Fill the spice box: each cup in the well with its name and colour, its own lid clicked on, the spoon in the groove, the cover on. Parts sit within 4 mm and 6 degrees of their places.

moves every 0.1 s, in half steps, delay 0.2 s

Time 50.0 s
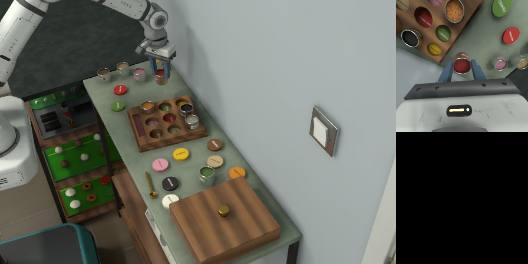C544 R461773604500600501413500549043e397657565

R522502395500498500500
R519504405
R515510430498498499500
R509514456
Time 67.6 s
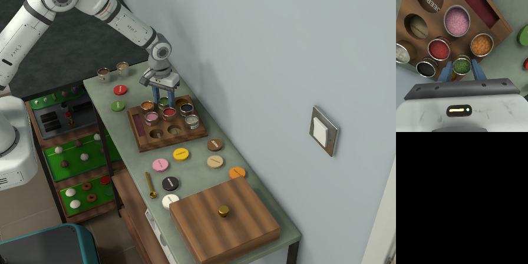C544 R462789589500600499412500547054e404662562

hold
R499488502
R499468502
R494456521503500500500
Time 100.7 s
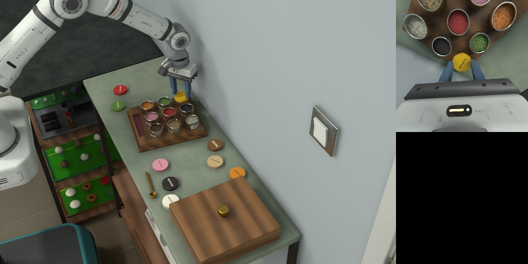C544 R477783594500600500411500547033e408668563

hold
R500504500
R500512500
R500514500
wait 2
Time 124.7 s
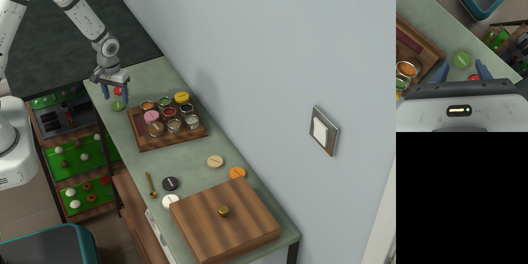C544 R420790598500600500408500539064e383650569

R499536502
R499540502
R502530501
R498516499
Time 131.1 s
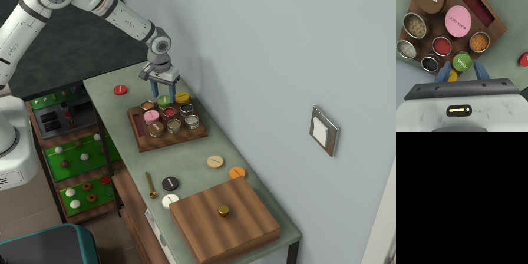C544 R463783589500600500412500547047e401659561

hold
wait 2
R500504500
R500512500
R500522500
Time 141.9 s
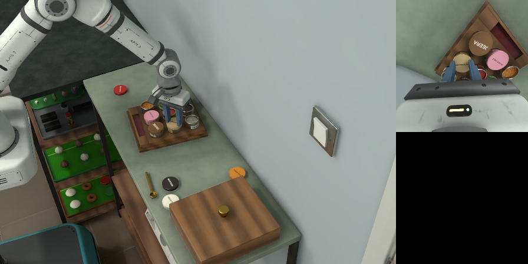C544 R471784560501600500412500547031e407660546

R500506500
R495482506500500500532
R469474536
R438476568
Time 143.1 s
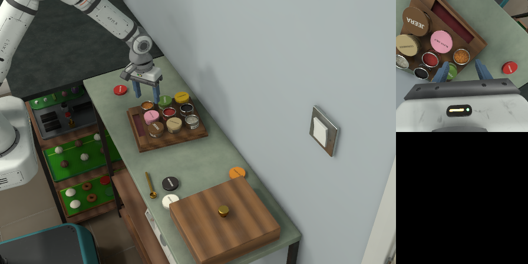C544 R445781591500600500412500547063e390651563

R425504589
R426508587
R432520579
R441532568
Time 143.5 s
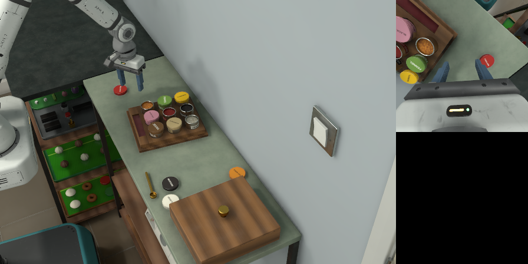C544 R430781609500600500412501547063e383650572

R462538544
R481536521
R495524506
R499514502
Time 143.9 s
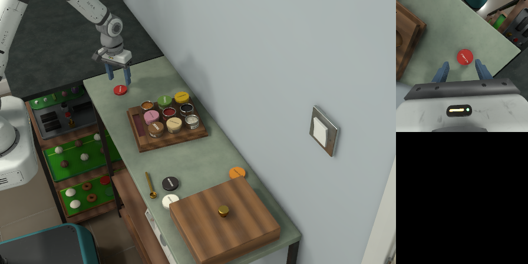C544 R420787621500600499412501547063e381654580

R500506500
hold
hold
hold
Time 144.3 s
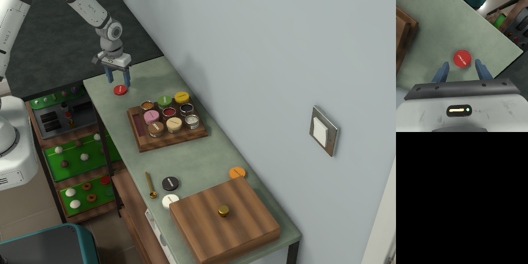C544 R420790621500600500412500547063e382655581

R500518500
R498534499
R498540499
R499530502
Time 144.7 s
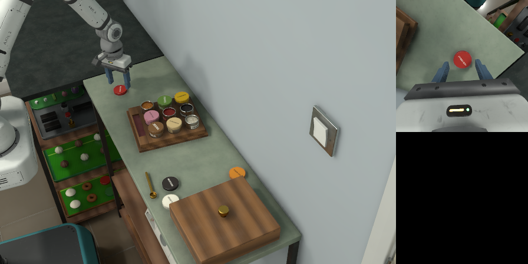C544 R420793621500600500412500547063e383657582

R500516500
R500506500
hold
R498500499500500500474
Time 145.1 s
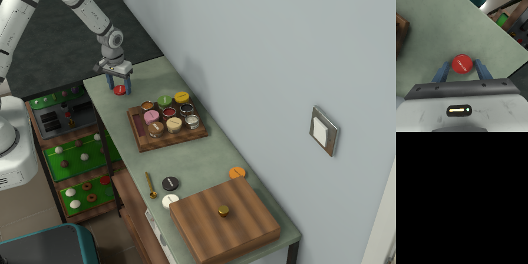C544 R420798621500600500412500547063e385660584

hold
R500500500
hold
hold
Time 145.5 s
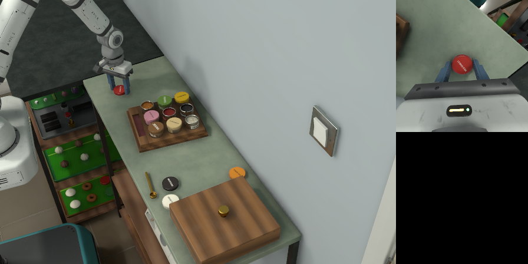C544 R420798621500600500412500547050e385660584

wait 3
R500478500
R502454497
R509426492503500500500
R516416482504500498500
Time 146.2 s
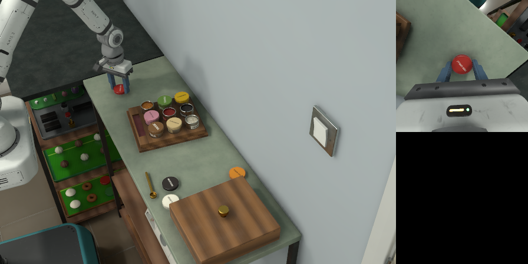C544 R420794621500600500412500547049e383657582

R528416471505500497500
R538428461505500497500
R552446450505500497500
R563464440505500497500
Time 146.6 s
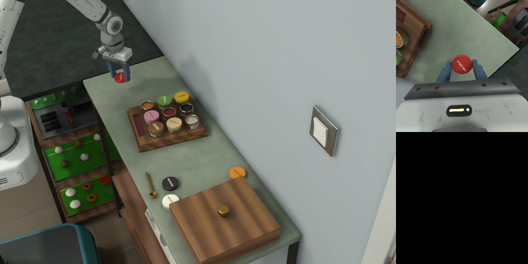C544 R425778616502600504411500547049e379648571

R570480431505500497500
R577492426504500498500
R582498422505500497500
R584500419505500497500
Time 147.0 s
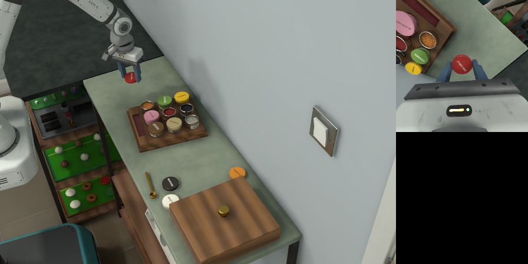C544 R438772602504600508411500546049e382646562

R583500418505500497500
R582500419505500497500
R578502424
R570504431504500495500
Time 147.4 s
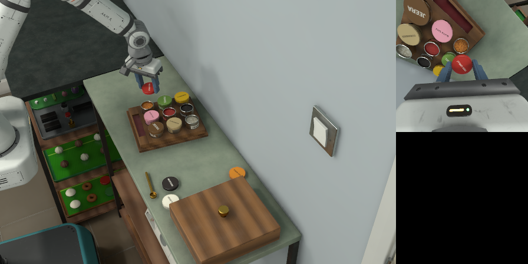C544 R455773586505599512411499546049e390648554

R552510447502500497500
R534512466
R517512485
R505510497
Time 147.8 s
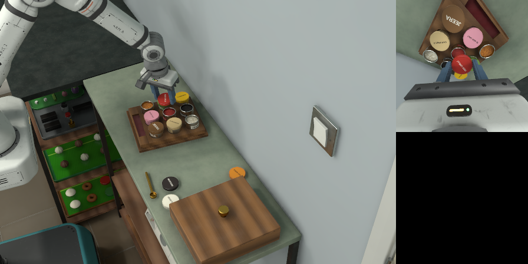C544 R466774575507599514411500546049e397651548

hold
hold
hold
R497526498
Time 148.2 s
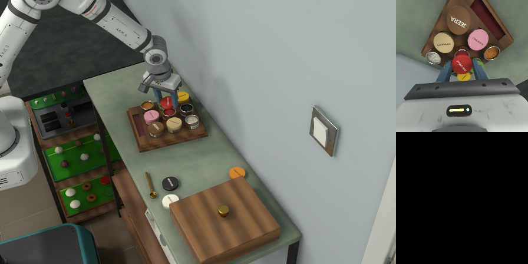C544 R467776575507599514411500546049e398652548

R497550495
R498552496
R501528498
R503510505
R503504510
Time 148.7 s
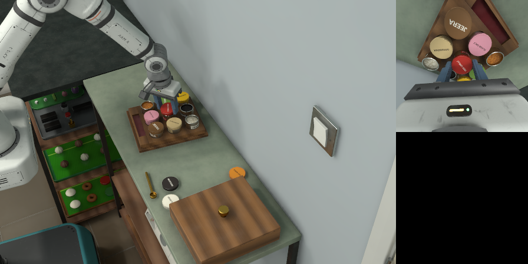C544 R467784574507599514411500546049e402656549

R504504508
R500506503
R500510500
R498514499
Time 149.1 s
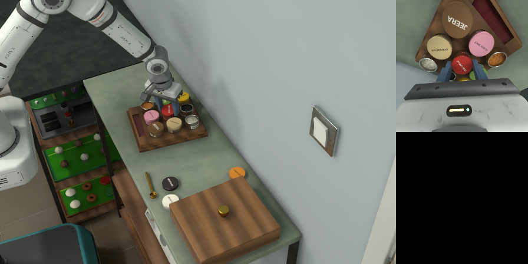C544 R467785575507599513411500546049e403657550

R498510499
hold
R500506497
hold
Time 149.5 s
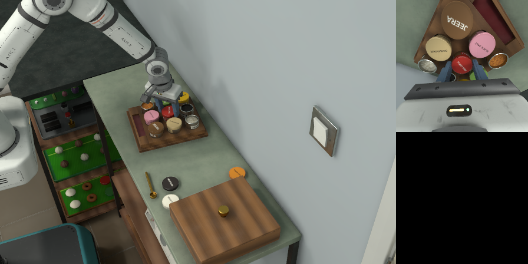C544 R467786575507599514411500546049e403657550

hold
R498506499500500500510
R498506499500500500508
hold
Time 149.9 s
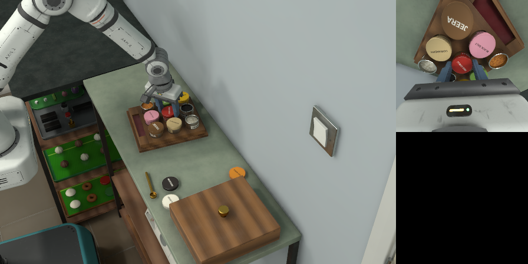C544 R467786575507599514411500546049e403657550

hold
R500490500496500502500
R502476501488500506500
R503474502483500509500
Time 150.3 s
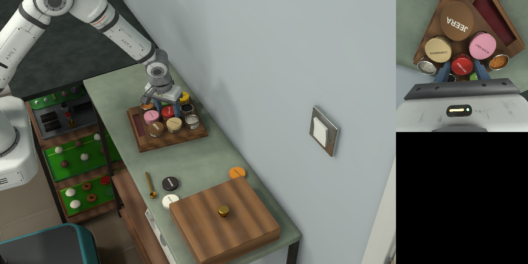C544 R467787575507599513411500546057e404658550

R502482501480500509500
R500494500484502508500
R500498500
R500500500496500502500
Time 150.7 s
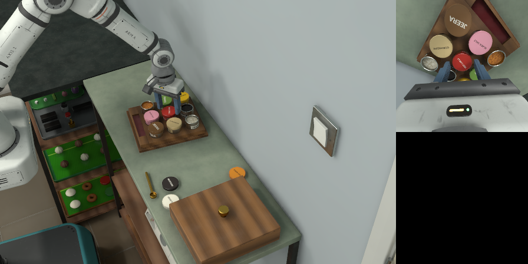C544 R467783575501600501412500547057e403658553

R498500499
R500500500500500500475
hold
hold
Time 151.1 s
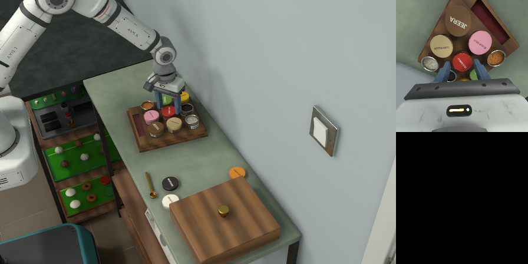C544 R467783575500600500412500547057e403659554

hold
hold
hold
hold
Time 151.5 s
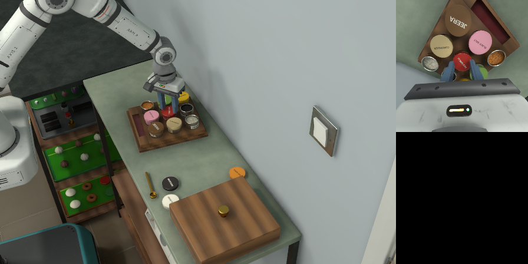C544 R467783575500600500412500547032e403659554

hold
R498504499
R497512500
R499522502
R500530500
R500536500
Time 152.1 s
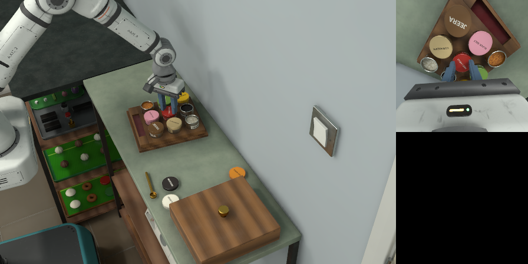C544 R467784575500600500412500547032e404659554

hold
hold
R500506500
R498482496499500502532
R501476473
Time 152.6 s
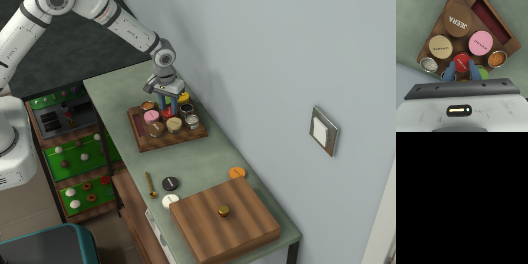C544 R467784575500600500412500547032e404660554

R501478444
R501490427
R506496425
R503498413
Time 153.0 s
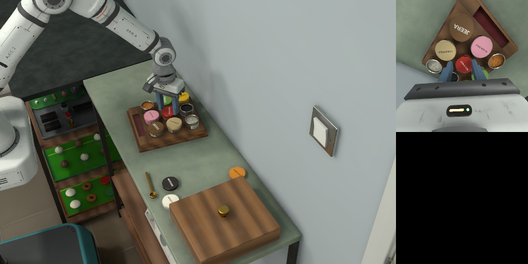C544 R467781568500600500412500547053e403656549

R503498396
R505498387
R505500387
R504500388
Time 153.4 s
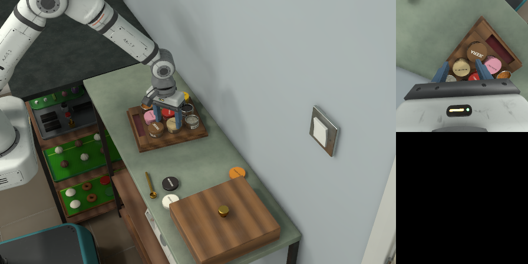C544 R468781549500600500412500547064e403655539

R505500387
R505502387
R504510388
R504522398
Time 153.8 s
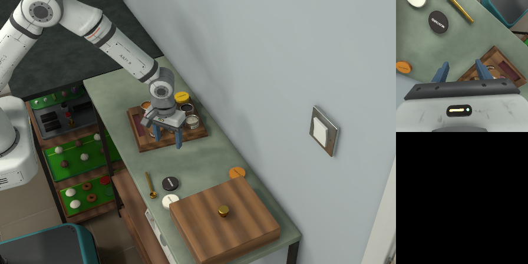C544 R469781527500600501412500547064e403655527

R505532413
R503538444
R501534473
R499524492
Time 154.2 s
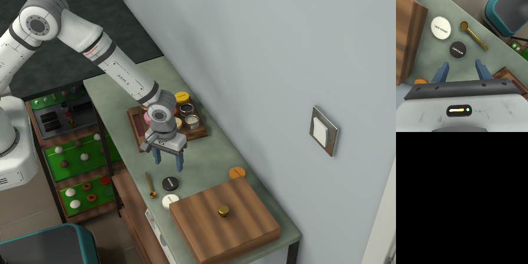C544 R470786508500600501412499547064e407659518

R501514498
R500506500
hold
hold
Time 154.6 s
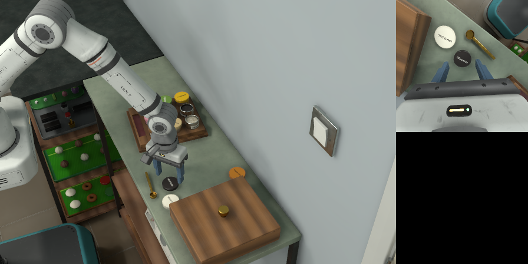C544 R470790506500600500412500547064e409661517

hold
R499518502
R499536502
R499542502
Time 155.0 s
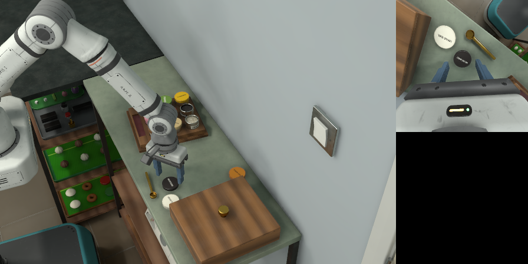C544 R470791506500600500412500547064e409661517

R500530500
R497516500
hold
R500500500
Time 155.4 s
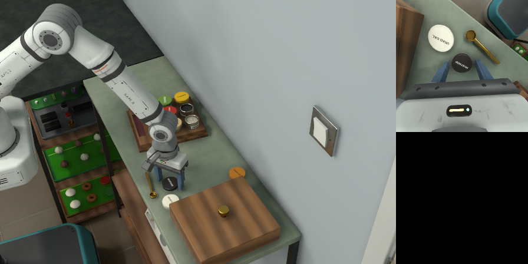C544 R469798506500600500412500547064e412665517

R500500500500500500473
hold
hold
hold
R500498500
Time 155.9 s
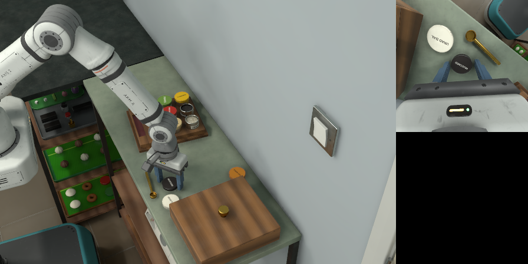C544 R469798506500600500412500547051e412665517

hold
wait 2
R500478500
R499452504
R503422515501500498500
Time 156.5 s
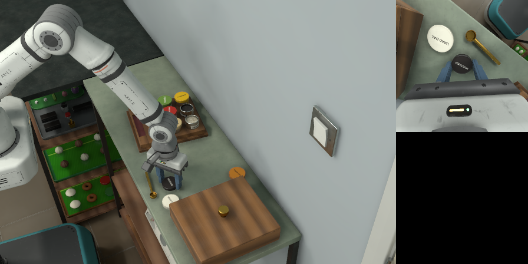C544 R469798506500600500412500547049e412664517

R502410530504500498500
R507412549505500497500
R508428565507500498500
R514450585507500498500
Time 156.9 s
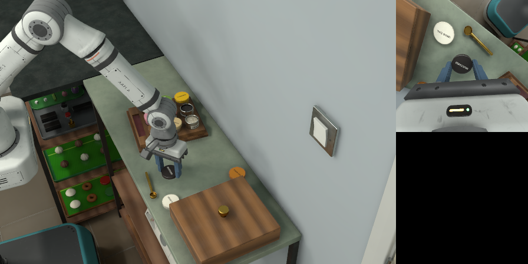C544 R470782510501600502412500547049e403655520

R517468600507500498500
R519484615507498498500
R518494619507498498500
R519500622505500497500
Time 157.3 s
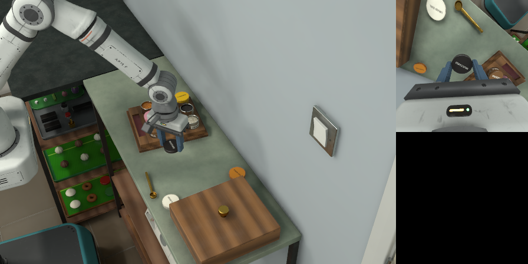C544 R473773528503600506412500547049e401652529

R519500622507500495500
R519498622508500496500
R520500620507500498500
R521502616507500498500
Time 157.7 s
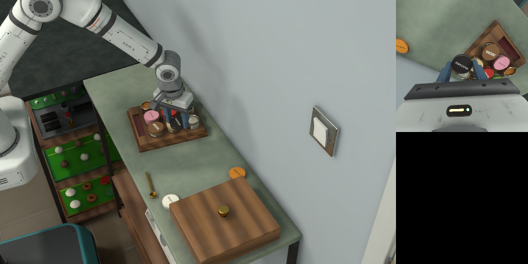C544 R477772552505599509411500546049e402654539

R518506609505500497500
R512508581505500497500
R507512552
R504512524
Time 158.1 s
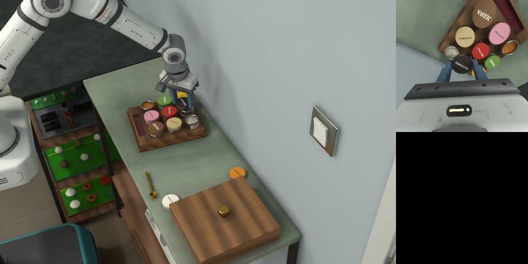C544 R481773575507599513411500546049e405658549

R501510508
R500504500
hold
hold
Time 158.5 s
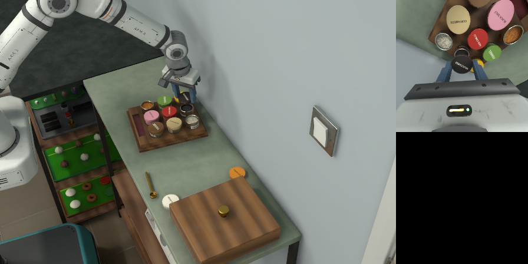C544 R482776579507599514411500546049e406660551

hold
R500528497
R498552496
R498552496
R498528499
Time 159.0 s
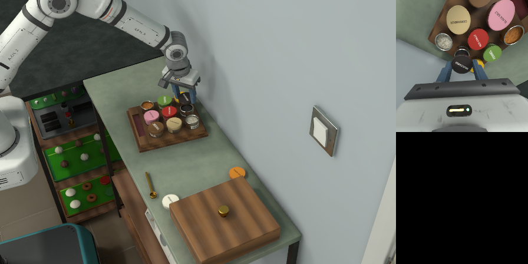C544 R481779579507599514411500546049e408662551

R500510503
R504504508
R505504509
R502506504
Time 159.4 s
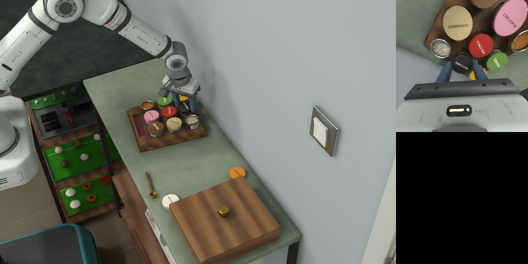C544 R481784579507599514411500546049e409664552

R498510499
R500514497
hold
hold
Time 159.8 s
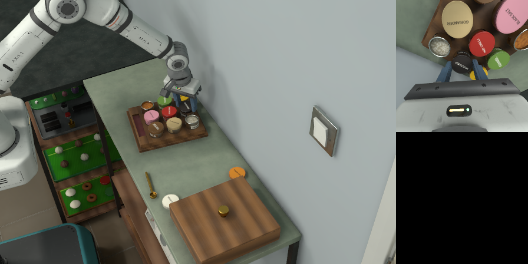C544 R482786580507599514411500546049e410665552

R498508499
hold
hold
hold
